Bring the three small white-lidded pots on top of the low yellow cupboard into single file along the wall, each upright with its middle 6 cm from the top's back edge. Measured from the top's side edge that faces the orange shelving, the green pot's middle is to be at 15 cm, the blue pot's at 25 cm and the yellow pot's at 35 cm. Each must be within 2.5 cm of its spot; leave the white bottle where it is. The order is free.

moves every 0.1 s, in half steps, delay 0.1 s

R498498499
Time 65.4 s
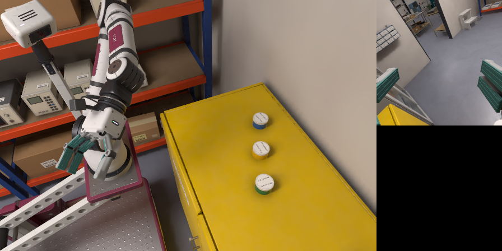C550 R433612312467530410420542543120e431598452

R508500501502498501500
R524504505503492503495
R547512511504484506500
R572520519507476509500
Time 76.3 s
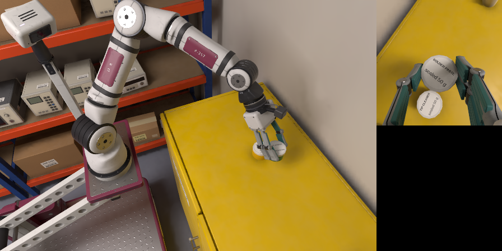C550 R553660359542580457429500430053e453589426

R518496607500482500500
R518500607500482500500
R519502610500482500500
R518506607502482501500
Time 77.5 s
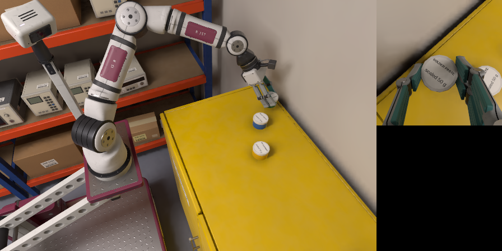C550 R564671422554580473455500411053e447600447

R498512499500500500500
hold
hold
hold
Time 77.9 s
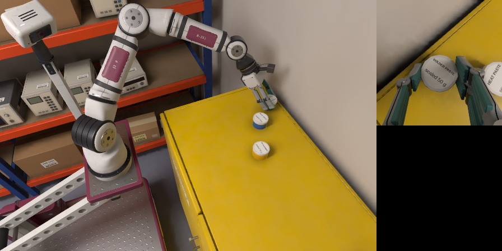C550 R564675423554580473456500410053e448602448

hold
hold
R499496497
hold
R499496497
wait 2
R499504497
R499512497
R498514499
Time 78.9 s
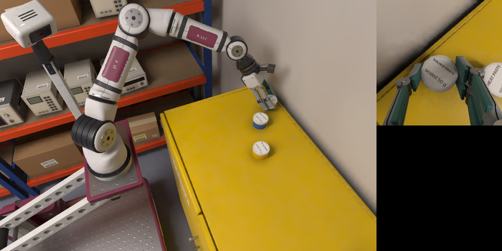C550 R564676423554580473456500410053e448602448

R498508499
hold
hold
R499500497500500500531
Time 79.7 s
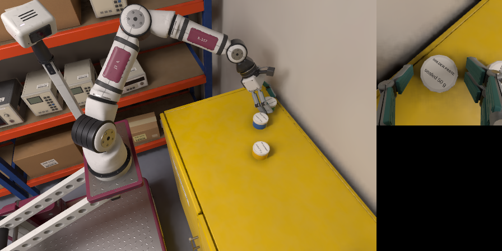C550 R565679423554580473456500410084e449603448

hold
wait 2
R493480502
R486462503
R477436500500498500500
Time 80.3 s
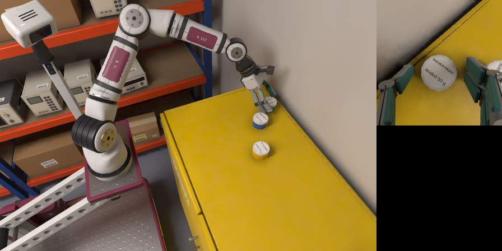C550 R564676423554580473456500410084e448603448

R467422490500498500500
R457438460500496500500
R449464430
R453486420501498498500e469444446
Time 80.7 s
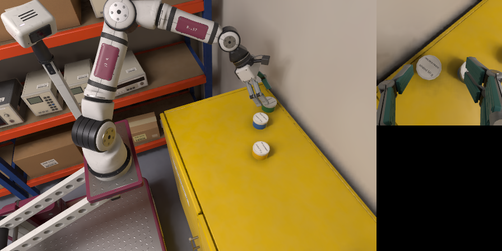C550 R557664420555580474458500409084e440594444

R461502434500498500500e481454444
R473508452500498500500e491468456
R484508468e497484473
R490502486e500494489
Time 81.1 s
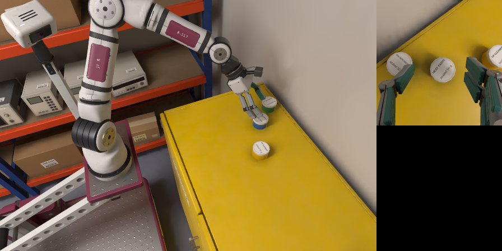C550 R549665405556579476459501409084e435583432

hold
hold
hold
R501508496
R505520493
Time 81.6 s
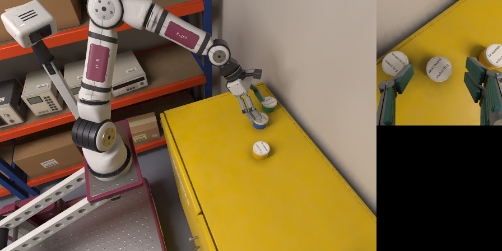C550 R548665404556579475459500409084e435583431

R509534493
R510540495
R508536495
R507528494500500500500
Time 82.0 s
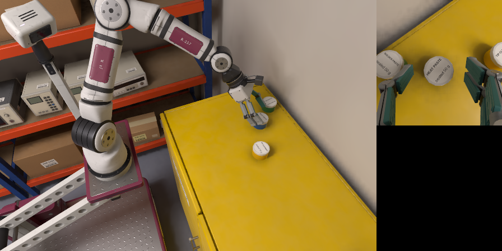C550 R550673403556579475459500409084e439585432

R505522493
R503514497
hold
hold
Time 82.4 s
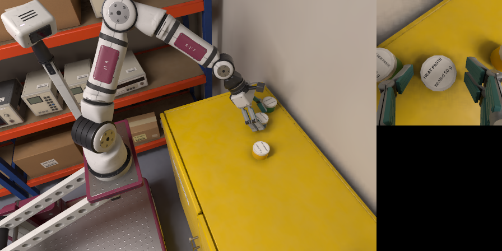C550 R552678402555579475459500409084e443587432

R498496499500500500460
R499498497500500500460
R499498497500500500463
hold
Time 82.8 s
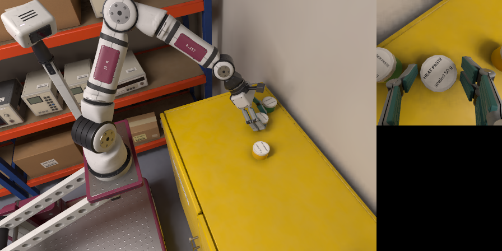C550 R552679402555579475459500409060e443587432

hold
hold
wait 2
R500484500
R504470500
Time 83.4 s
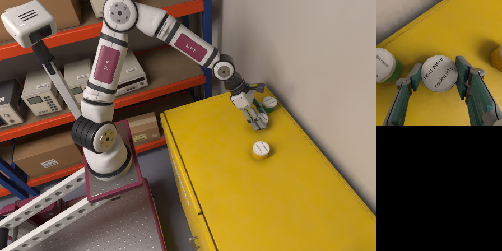C550 R552679402555579475459500409052e443587432

R523460496
R544460491500502500500
R562476489500504500500
R571492488
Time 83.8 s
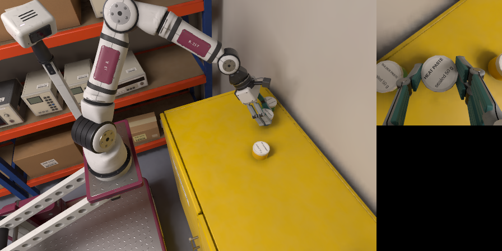C550 R557672402555580475459500409052e445587431

R561508491501502498500
R546514492
R527516495
R511514498
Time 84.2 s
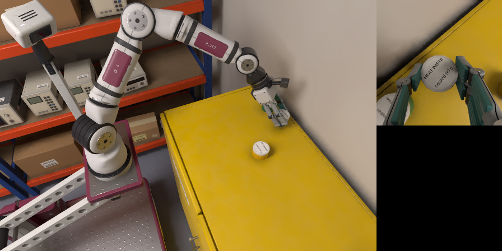C550 R570673400554580473457500410052e457594430

R503508499
hold
hold
hold
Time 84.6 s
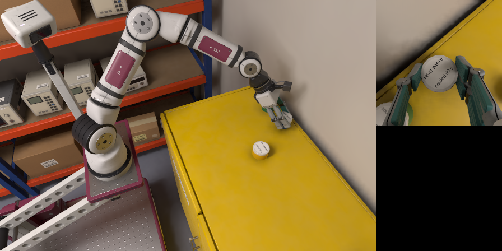C550 R572676400555579474457500410052e459595430

hold
hold
R497496501
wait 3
R498504499
R496512499
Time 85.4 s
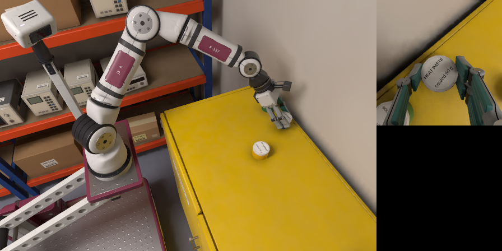C550 R572676400555579474457500410052e459595430

R496512499
R499508497
hold
hold
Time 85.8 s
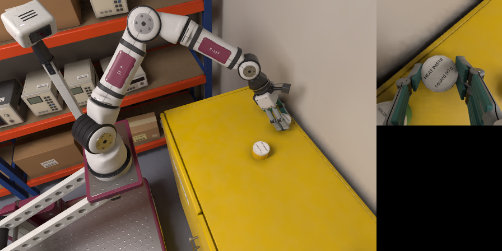C550 R572678400555579473457500410052e459596431

R498502499502500501532
hold
R499498497
hold
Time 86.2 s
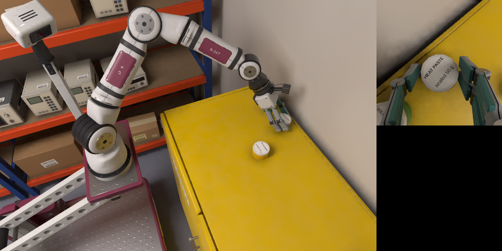C550 R572679400554580474457500410074e460596431

hold
hold
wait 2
R496482500
R490466503
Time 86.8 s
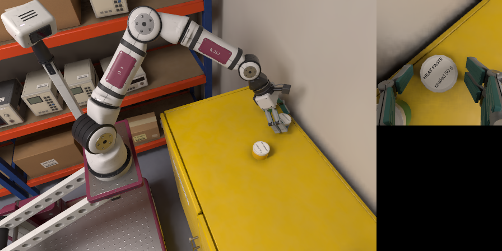C550 R572679400555580474457500410084e460596431

R482446504500502500500
R470434500500506500500
R456434481498510499500
R445444458498512499500e451470501
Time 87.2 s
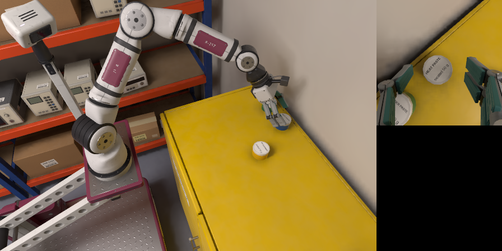C550 R568669400554580473455500411084e453592431

R438462438500512500500e454468491
R435482429500514500500
R438498427500514500500
R441504429500512500500
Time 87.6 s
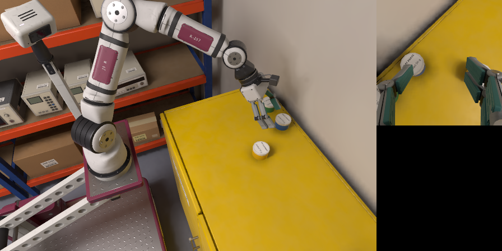C550 R555661388552579468447500415084e444585429

R449506436498510499500
R460510448497508501500
R471510463499506502500
R481508476
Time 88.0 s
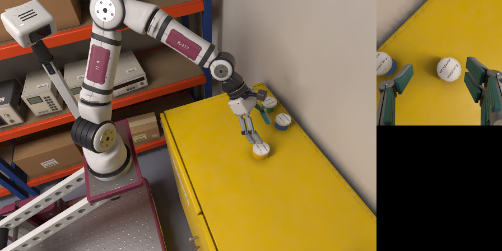C550 R545664375549579464441500419084e439581425

R492502488
hold
hold
hold
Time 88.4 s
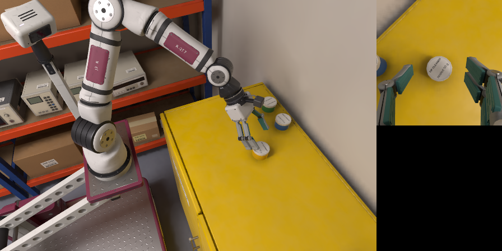C550 R543665372549579464440500420084e439580424

R501508496
R505522493
R505536491
R508540490
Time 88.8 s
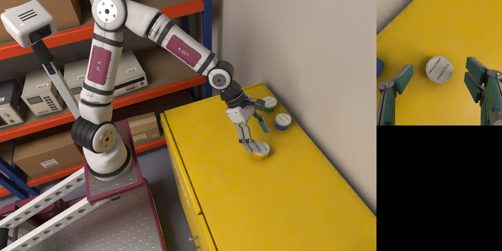C550 R544669371548579463440500420085e441581424

R508536490
R507530492
R504522495
R501512496
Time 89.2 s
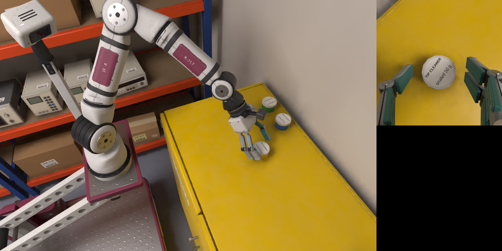C550 R546677370549579463440500420085e447584423

R499504497
hold
hold
R498496499500500500460
R498496499500500500460
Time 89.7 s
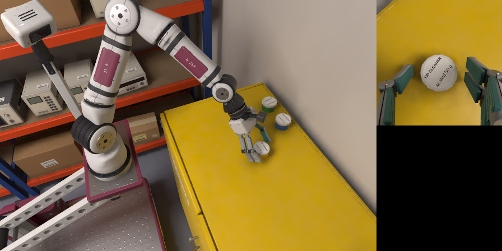C550 R546679370549579463440500420085e448584423

R498498499500500500460
R498498499501500498468
hold
hold
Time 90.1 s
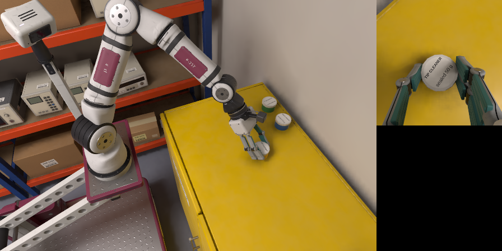C550 R546679370549579463440500420053e448584423

hold
hold
R500482500
R506466500
R526452504
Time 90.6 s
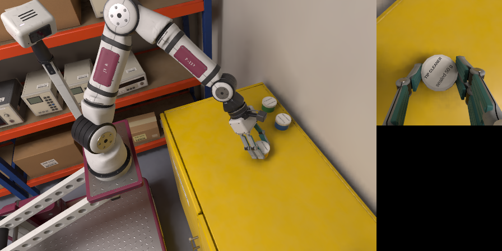C550 R546677370549579464440500420053e448584423

R551448511500498500500
R575464515499496502500
R590484517500494500500e561538502
R594500518501494498500
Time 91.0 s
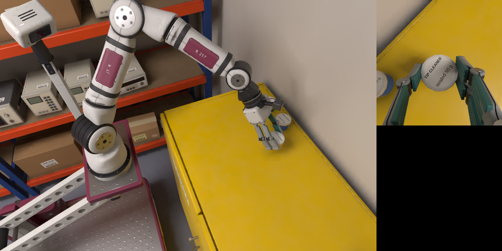C550 R559669372549580464441499419053e452586422

R587508518501494498500
R573518515
R552524509
R529524507501498498500
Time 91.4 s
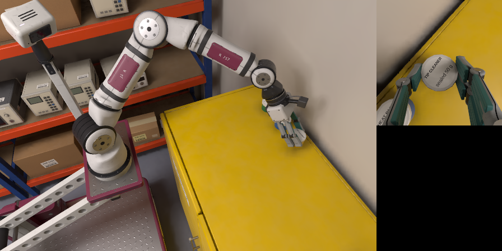C550 R577672376550580466444499417053e466596422

R510520502
R502510501
hold
hold
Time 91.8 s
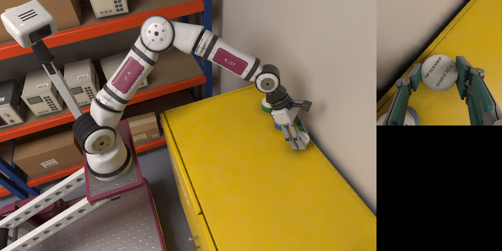C550 R580676376550579466444500417053e470600422

R496504499
R496514499
R498514499
R498508499
hold
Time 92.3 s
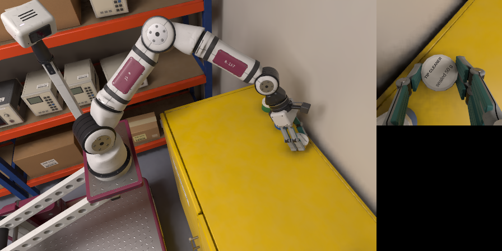C550 R580678376551579466444500417053e470601423

R498506499
hold
hold
R498496499
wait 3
R498496499500500500531
hold
hold
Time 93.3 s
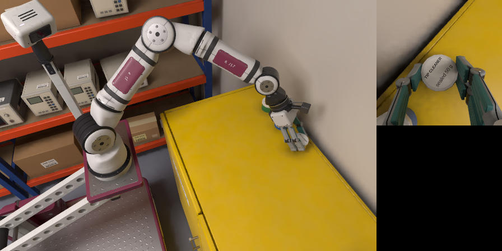C550 R580678376550579466444500417059e470601423

hold
hold
hold
R497494501
R492486504
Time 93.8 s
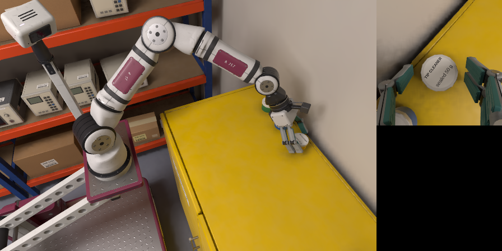C550 R580678376550579466444500417084e470601423

R486470508
R478448513
R469432520500500500536
R460424526
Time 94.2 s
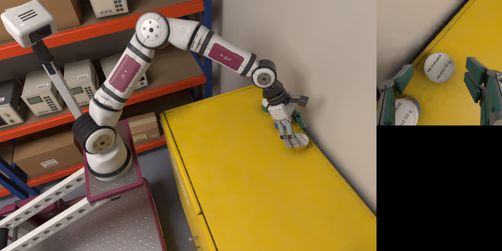C550 R576670379551579466444500417084e467598423

R453428529500500500500
R449432534
R446440535
R451450533
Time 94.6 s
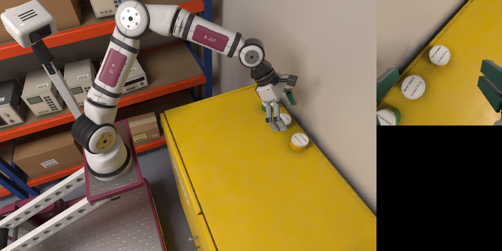C550 R566656386551579466445500417120e454589426

R459462525
R470474518
R481484510
R492490504
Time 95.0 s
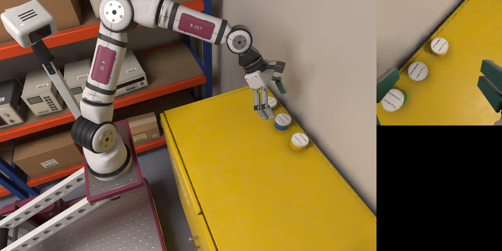C550 R558649391551579466445500417120e444584428

R496494500
hold
hold
hold
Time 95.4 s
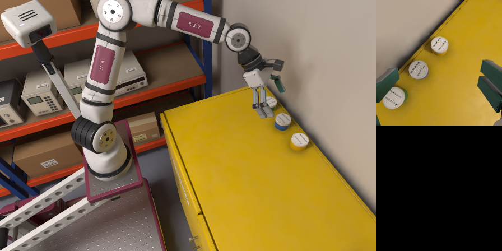C550 R558649391551579466444500417120e442584428

hold
hold
hold
hold
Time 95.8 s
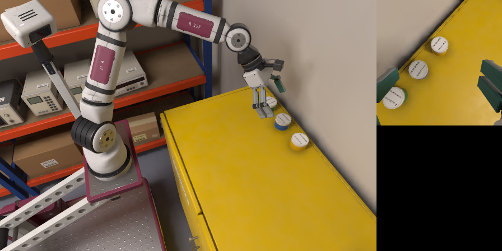C550 R558649391550579466444500417120e443584428

hold
hold
hold
hold
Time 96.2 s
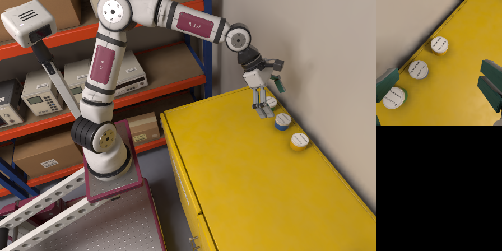C550 R558649391550579466444500417120e443584428

done
